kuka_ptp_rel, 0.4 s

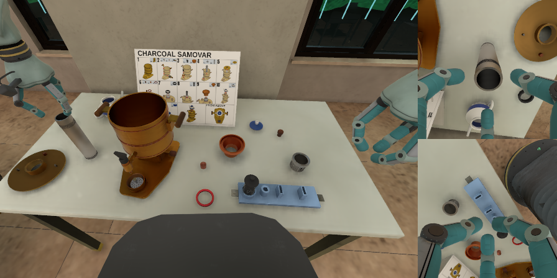R joints 126 67 -92 130 -107 131 87, 314 -307 308, 0 0 -100, -37 93 0, 15, tips 0 -16 146, 13 7 146, -13 8 146. L joints 106 53 -98 71 -124 121 102, 550 438 229, 0 0 -100, -59 81 0, 64, tips 0 40 147, 35 -20 146, -35 -20 147. Torso joints 257. Base. Camera 104 -1 572, 67 -1 -74, -2 -100 0

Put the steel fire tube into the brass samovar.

R: GRIP(14.5)
L: PTP_REL {A1 -4.18, A2 0.97, A3 1.68, A4 1.12, A5 0.74, A6 -3.87, A7 2.39}
L: GRIP(63.8)
